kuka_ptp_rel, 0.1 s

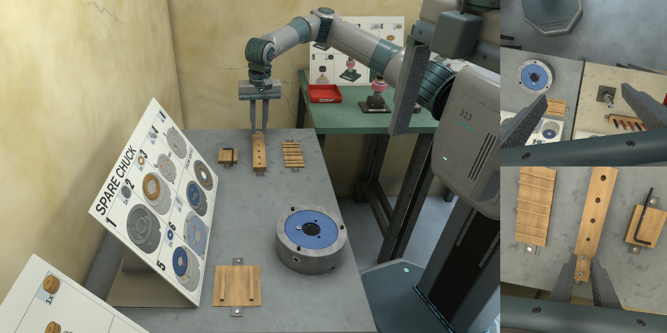R joints 126 73 -123 112 -80 88 -41, 500 -472 60, 0 0 -100, 97 -23 0, 24. L joints 145 32 -110 83 133 -107 49, 527 219 414, 0 0 -100, 0 100 0, 128. Torso joints 597. Base. Camera 846 473 648, -25 -76 -59, -95 32 0

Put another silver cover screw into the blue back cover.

R: PTP_REL {A1 -0.63, A2 0.12, A3 -0.20, A4 0.10, A5 -0.50, A6 -0.67, A7 -0.01}
